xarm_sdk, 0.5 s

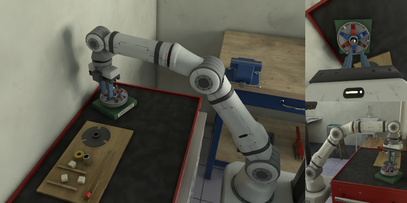R 667 -42 93, -1 -1 -100, -94 34 1, 24. Base. Camera 272 709 708, 21 -75 -62, -96 -28 0
arm.set_servo_cartesian([666.7, -42.2, 93.1, 179.6, -1.0, -109.6])
arm.set_gripper_position(184)
base.move(0.0, 0.0, 0.0)

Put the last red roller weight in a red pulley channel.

arm.set_servo_cartesian([635.0, 68.0, 111.9, 180.1, -12.9, -79.4])
arm.set_gripper_position(175)
base.move(-0.1, 0.1, 0.0)
